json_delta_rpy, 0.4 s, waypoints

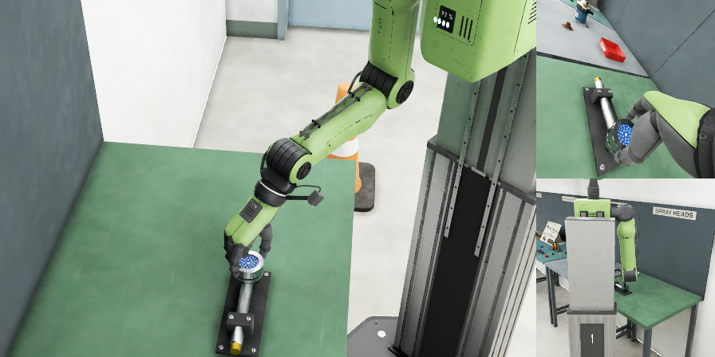R 398 -196 72, 1 0 -100, 99 -10 1, 34, tips 10 14 125, 16 81 126, 6 45 80, -10 40 70. Camera 1124 596 1207, -53 -54 -65, -72 70 0

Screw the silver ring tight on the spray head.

{"arm": {"position": {"x": -0.3, "y": -3.0, "z": 0.9}, "rotation": {"roll": 0.2, "pitch": 0.2, "yaw": -0.5}, "grip": 0.44, "thumb": {"thumb_x": 7.7, "thumb_y": -5.4, "thumb_z": 0.0}, "index": {"index_x": -3.3, "index_y": 5.4, "index_z": 0.3}, "middle": {"middle_x": 0.0, "middle_y": 0.0, "middle_z": 0.1}, "ring": {"ring_x": 0.0, "ring_y": 0.0, "ring_z": 0.1}}}
